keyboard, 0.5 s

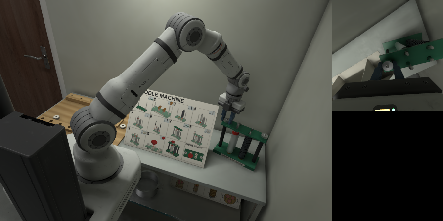R 329 624 837, 0 100 0, 71 0 -71, 29. Base. Camera 814, 4 57 82, 100 -6 0

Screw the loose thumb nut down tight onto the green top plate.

> e11 x29
